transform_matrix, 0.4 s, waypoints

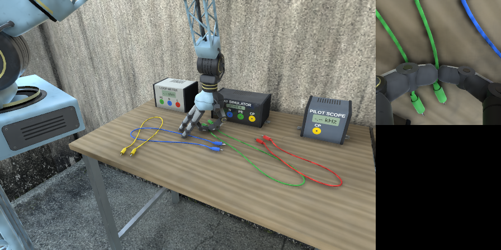R 664 -71 7, -4 3 -100, -83 55 5, 0, tips 0 -13 158, 30 108 170, 0 8 161, -30 110 169. Camera 15 -661 489, 60 66 -46, 72 -69 -5
matrix: -0.555 -0.831 -0.039 0.664 -0.832 0.554 0.028 -0.071 -0.001 0.048 -0.999 0.007; gripper: 0.000; thumb: 0.000 -0.013 0.158; index: 0.030 0.108 0.170; middle: 0.000 0.008 0.161; ring: -0.030 0.110 0.169

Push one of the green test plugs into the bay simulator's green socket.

matrix: -0.552 -0.833 -0.034 0.653 -0.834 0.551 0.026 -0.087 -0.003 0.043 -0.999 0.003; thumb: 0.000 -0.011 0.156; index: 0.030 0.111 0.168; middle: 0.000 0.004 0.158; ring: -0.030 0.107 0.170
